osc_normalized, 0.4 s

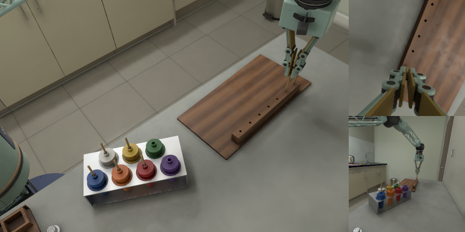R 880 -619 949, 0 0 -100, -17 98 0, 4. Base. Camera 174 -884 1633, 39 48 -79, 70 -71 -9

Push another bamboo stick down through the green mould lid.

[0.000, 0.000, 0.069, 0.000, 0.000, 0.000, 1.00, 0.000, 0.000, 0.000]
